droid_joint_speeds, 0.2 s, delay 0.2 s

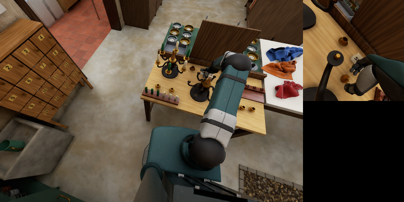R joints 15 69 70 17 -10, 689 -163 51, -24 -4 -97, 96 -12 -24, 36, tips 15 22 124, 24 72 125, 7 73 125. Torso joints 735. Base. Camera 1 184 886, 43 8 -90, 17 -98 0

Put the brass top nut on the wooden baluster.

[0.00, 0.11, -0.08, -0.04, 0.00, 0.63, 0.000, 0.000, 0.000, 0.000, 0.000, 0.000, 0.000, 0.000, 0.000, 0.000, 0.000, 0.000, 0.00]
